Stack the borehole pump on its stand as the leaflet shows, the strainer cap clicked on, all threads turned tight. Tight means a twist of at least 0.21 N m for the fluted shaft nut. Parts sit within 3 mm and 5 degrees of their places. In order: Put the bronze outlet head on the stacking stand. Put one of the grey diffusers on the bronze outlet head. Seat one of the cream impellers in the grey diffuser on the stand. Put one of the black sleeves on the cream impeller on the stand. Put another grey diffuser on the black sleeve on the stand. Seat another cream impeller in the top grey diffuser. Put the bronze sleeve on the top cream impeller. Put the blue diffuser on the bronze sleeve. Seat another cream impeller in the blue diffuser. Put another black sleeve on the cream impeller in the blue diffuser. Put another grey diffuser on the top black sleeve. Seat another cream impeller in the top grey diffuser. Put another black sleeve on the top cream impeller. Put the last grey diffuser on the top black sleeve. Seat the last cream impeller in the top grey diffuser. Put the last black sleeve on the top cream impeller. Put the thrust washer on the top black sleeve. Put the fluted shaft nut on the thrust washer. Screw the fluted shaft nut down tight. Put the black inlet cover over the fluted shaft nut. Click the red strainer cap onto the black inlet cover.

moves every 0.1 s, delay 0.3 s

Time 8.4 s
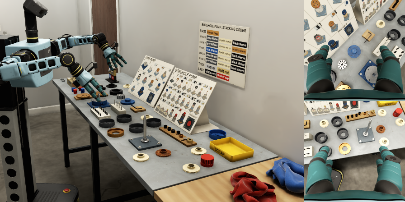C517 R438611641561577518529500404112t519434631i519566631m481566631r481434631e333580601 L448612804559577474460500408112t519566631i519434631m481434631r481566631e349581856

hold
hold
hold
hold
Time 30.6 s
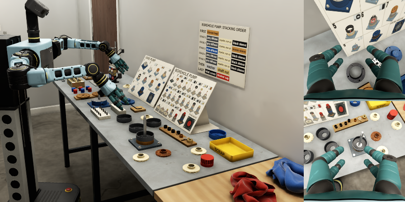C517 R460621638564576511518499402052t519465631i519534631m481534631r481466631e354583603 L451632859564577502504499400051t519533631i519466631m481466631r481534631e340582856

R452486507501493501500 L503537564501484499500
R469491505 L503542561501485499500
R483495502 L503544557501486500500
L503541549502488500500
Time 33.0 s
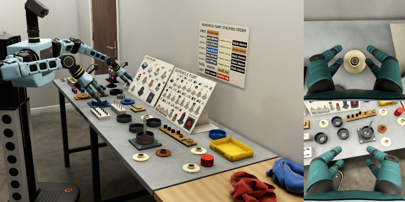C517 R437614641561577519529500404056t519464631i519536631m481536631r481464631e333580601 L454664900558576528543500410056t519536631i519464631m481464631r481536631e361587854

hold
hold
hold
L499502500
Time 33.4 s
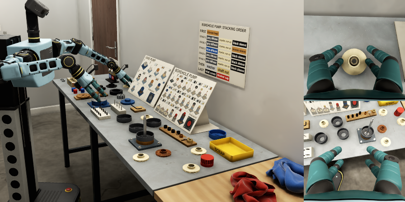C517 R437614641562577519529500404056t519464631i519536631m481536631r481464631e333580601 L454667900558576529546500411056t519536631i519464631m481464631r481536631e362588853

hold
R499499500 Lt500494500i500506500m500506500r500494500
L499499500t500497500i500505500m500505500r500495500
L499497500t500487498i500520496m500520496r500480496
L499496500t500477493i500534488m500537488r500464488
Lt500471489i500542480m500546479r500455479
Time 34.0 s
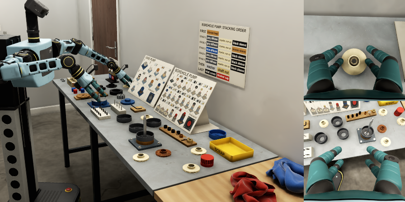C517 R437614641561577519529500404056t519464631i519536631m481536631r481464631e333580601 L454667900557576529546500411049t519533631i519467631m481465631r481535631e362588853

Lt500480492i500530485
Lt500495499i500509497m500542483r500459483
Lt500515507i500475511m500509500r500492500
L499498499t500516507i500474510m500510500r500490500
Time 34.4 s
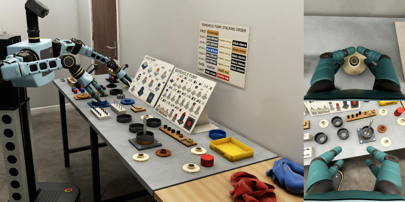C517 R437614641561577519529500404056t519464631i519536631m481536631r481464631e333580601 L454666900557577529546500411000t519510624i519500620m481467631r481533631e362588854

L499491499i500477508m500512500r500489500
L499482498t500505501m500513499r500487499
L499470492500502500500t500501500i500496501m500515498r500486498
L498460484500504500500m500516498r500484498
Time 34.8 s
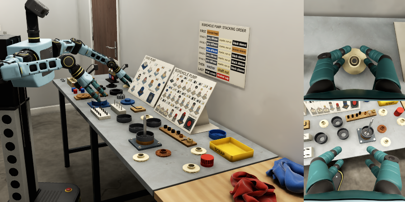C517 R437614641561577519529500404056t519464631i519536631m481536631r481464631e333580601 L454665900557577529546500411030t519525631i519478630m481467632r481533632e361588854

L497454471500506500500m500517497r500483497
L496451458500509500500m500518497r500482497
L496453448500511500500m500520496r500480496
L495457441500512500500m500521495r500479495
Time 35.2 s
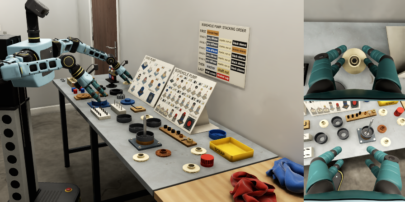C517 R437614641561577519529500404056t519464631i519536631m481536631r481464631e333580601 L454655896558577527543500410035t519525631i519475631m481467633r481533633e355585855

R499500499 L495464437500514500500m500522495r500478495
L495470433500515500500m500523494r500477494
L495477430500515500500m500524493r500475493e484499501
L494483428499515500500m500526493r500474493e488500501
